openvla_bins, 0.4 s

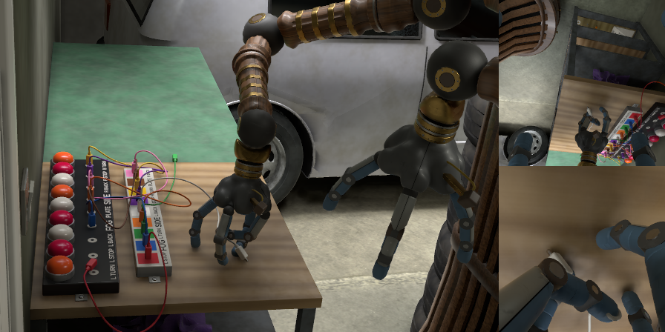R -39 190 1660, -19 95 24, -88 -27 39, 37, tips 0 32 130, 34 0 179, 0 89 178, -27 2 175. L 231 96 1199, -18 80 57, -36 49 -79, 195, tips 0 110 179, 110 0 179, 0 -110 179, -110 0 179. Base. Camera 885, 10 -90 -42

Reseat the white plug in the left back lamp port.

128 128 128 128 128 128 49 128 128 128 128 128 128 128 129 128 120 123 130 128 128 128 128 128 128 255 128 128 128 128 128 128 128 128 128 128 128 128 128 128 128
